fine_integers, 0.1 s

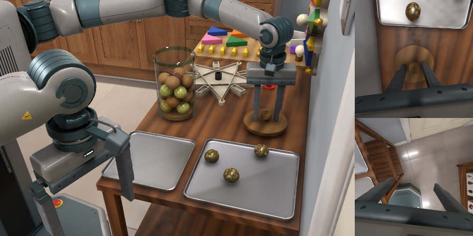R 605 -221 166, 0 0 -100, -27 -96 0, 128. L 752 372 36, 0 0 -100, -95 -31 0, 47. Base. Camera 925 -511 636, -39 73 -56, 90 44 -5
60487,-22058,16614,31092,-4343,1,12800,75207,37167,3611,25442,-18426,9,4732,0,0,0

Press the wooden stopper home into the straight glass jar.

60520,-22051,16603,31095,-4347,0,12800,75243,37188,3621,25444,-18430,15,824,-1,12,3
